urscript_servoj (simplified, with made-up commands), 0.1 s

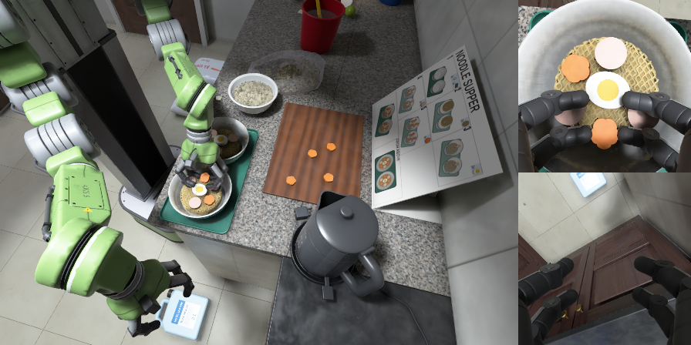R joints 28 -1 76 39 134 132 31, 534 -424 914, 16 -5 -99, 28 96 0, 59, tips 18 -38 147, 18 37 147, -18 37 147, -18 -37 147. L joints -39 -23 82 45 45 -105 89, 423 -144 846, 11 -36 -93, -96 -29 0, 28, tips 18 22 131, 18 -22 131, -18 -19 129, -18 20 129. Torso joints 661. Base. Camera 714 -385 1488, -23 46 -86, 89 45 1
right: servoj([0.4805, -0.0103, 1.3224, 0.6827, 2.3343, 2.3029, 0.5387])
right: rq_move(136)
right: set_thumb([0.018, -0.038, 0.147])
right: set_index([0.018, 0.037, 0.147])
right: set_middle([-0.018, 0.037, 0.147])
right: set_ring([-0.018, -0.037, 0.147])
left: servoj([-0.6730, -0.3963, 1.4308, 0.7941, 0.7891, -1.8273, 1.5589])
left: rq_move(199)
left: set_thumb([0.018, 0.022, 0.131])
left: set_index([0.018, -0.022, 0.131])
left: set_middle([-0.018, -0.019, 0.129])
left: set_ring([-0.018, 0.020, 0.129])
set_torso([0.661])
set_base([0.000, 0.000, 0.0000])

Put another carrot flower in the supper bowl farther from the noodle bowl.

right: rq_move(134)
right: set_index([0.018, 0.038, 0.147])
right: set_middle([-0.018, 0.038, 0.147])
right: set_ring([-0.018, -0.038, 0.147])
left: servoj([-0.6725, -0.3975, 1.4394, 0.7936, 0.7933, -1.8360, 1.5641])
left: rq_move(175)
left: set_thumb([0.018, 0.028, 0.131])
left: set_index([0.018, -0.028, 0.131])
left: set_middle([-0.018, -0.024, 0.128])
left: set_ring([-0.018, 0.024, 0.127])
set_base([0.000, 0.000, 0.0001])
